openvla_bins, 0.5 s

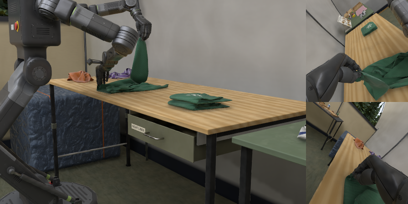R -298 -106 1935, -14 86 49, -38 -50 78, 0, tips 13 45 123, 22 48 125, 2 51 126, -13 47 122, -27 49 110. L -63 -369 2013, 0 98 18, -72 -13 69, 0, tips 14 -42 124, 22 -54 126, 3 -52 125, -12 -47 122, -28 -49 109. Base. Camera 1062, 0 -98 -18

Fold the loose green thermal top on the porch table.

132 130 122 138 127 133 0 128 128 128 128 128 128 128 128 128 128 128 128 128 128 128 146 142 100 128 128 127 0 128 128 128 128 128 128 128 128 128 128 128 128 128 128 128 128 128 128
